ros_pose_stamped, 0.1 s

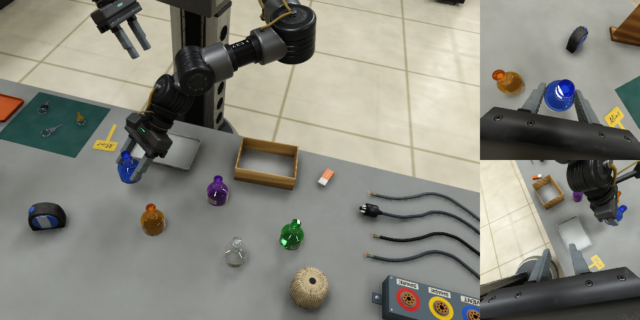R 460 155 1058, 2 57 -82, 100 -3 1, 36. L 683 261 895, 59 -26 -76, -40 -92 0, 54. Camera 1121 701 1613, -62 -23 -75, -43 90 8
right_pose: {position: {x: 0.4598, y: 0.1549, z: 1.0583}, orientation: {x: -0.685, y: -0.663, z: -0.217, w: 0.207}}
right_gripper: {position: 0.0360}
left_pose: {position: {x: 0.6829, y: 0.2605, z: 0.8946}, orientation: {x: 0.919, y: -0.192, z: 0.337, w: 0.072}}
left_gripper: {position: 0.0541}

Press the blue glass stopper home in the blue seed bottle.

right_pose: {position: {x: 0.4593, y: 0.1546, z: 1.0580}, orientation: {x: -0.685, y: -0.664, z: -0.217, w: 0.207}}
left_pose: {position: {x: 0.7391, y: 0.2597, z: 0.8877}, orientation: {x: 0.927, y: -0.128, z: 0.350, w: 0.046}}
left_gripper: {position: 0.0442}
